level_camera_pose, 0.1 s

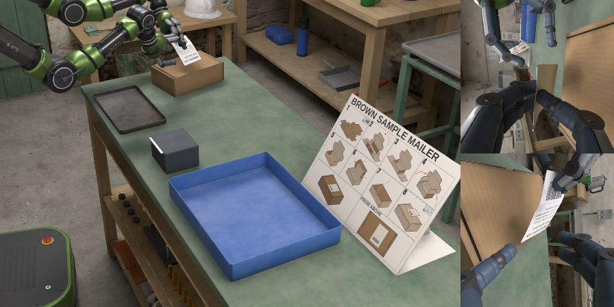R -192 873 2024, 60 52 60, 48 -84 25, 50, tips 0 -34 146, 12 33 147, -12 33 147. L -194 858 2123, 48 27 -83, -13 96 24, 0, tips 0 6 144, 12 -5 146, -12 -5 146. Base. Camera 1878, 0 54 84, 100 0 0
R452718756560552560548416525050t500500500i500500500m500500500 L452715781548527417487596524000t500500500i500500500m500500500 B500500500

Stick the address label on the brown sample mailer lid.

R452718756560553560548416525050 L452714780t500482491i500523487m500522487
